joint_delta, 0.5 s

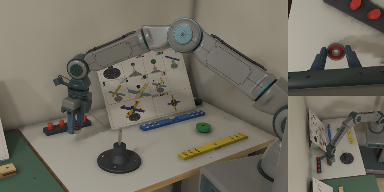R joints -35 58 22 62 -23 57 16, 543 489 54, 8 7 -99, 67 -74 1, 41. Torso joints 484. Camera -607 749 641, 85 -38 -37, -39 -92 5

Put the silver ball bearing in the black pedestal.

R525315516753525438550490
